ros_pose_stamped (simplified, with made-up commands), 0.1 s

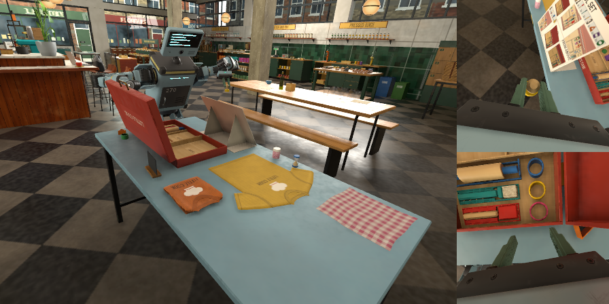R 390 -424 109, 27 4 -96, 15 -99 0, 66. L 514 238 290, 64 -22 -74, -33 -94 0, 25. Base. Camera 2024 -978 588, -70 58 -41, 63 78 4
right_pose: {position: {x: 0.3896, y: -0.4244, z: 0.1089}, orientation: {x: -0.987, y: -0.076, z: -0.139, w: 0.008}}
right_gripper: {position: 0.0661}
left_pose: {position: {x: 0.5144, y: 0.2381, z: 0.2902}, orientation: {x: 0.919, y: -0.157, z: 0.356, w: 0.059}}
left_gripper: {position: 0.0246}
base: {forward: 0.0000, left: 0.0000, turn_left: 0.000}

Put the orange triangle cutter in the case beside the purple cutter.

right_pose: {position: {x: 0.3626, y: -0.4477, z: 0.1062}, orientation: {x: -0.984, y: -0.090, z: -0.150, w: 0.011}}
left_pose: {position: {x: 0.5144, y: 0.2381, z: 0.2903}, orientation: {x: 0.920, y: -0.157, z: 0.356, w: 0.059}}
left_gripper: {position: 0.0110}
base: {forward: 0.0000, left: -0.0002, turn_left: 0.000}
